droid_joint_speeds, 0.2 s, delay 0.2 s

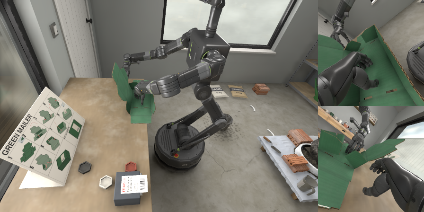R joints 45 28 -36 46 118 -78 -97, 532 -170 845, 6 58 -81, 9 81 58, 62, tips 15 8 124, 21 86 125, 4 86 125, -13 86 121, -28 88 109. L joints 86 33 -121 95 110 -24 -41, 412 57 817, 1 0 -100, -9 100 0, 52, tips 16 -14 125, 21 -81 125, 4 -81 125, -12 -81 122, -27 -83 109. Torso joints 333. Base. Camera 448 1030 1624, -13 -74 -66, -99 10 9

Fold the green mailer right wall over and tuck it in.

[-0.38, 0.21, 0.08, 0.76, 0.03, 0.18, 0.25, 0.34, 0.000, 0.000, 0.000, 0.000, 0.000, 0.000, 0.000, 0.000, 0.000, 0.000, 0.000, 0.000, 0.000, 0.000, 0.000, 0.00, 0.00, 0.00, 0.00, 0.00, 0.00, 0.01, 0.46, 0.000, 0.000, 0.000, 0.000, 0.000, 0.000, 0.000, 0.000, 0.000, 0.000, 0.000, 0.000, 0.000, 0.000, 0.000, 0.000, 0.000, 0.000, 0.00]
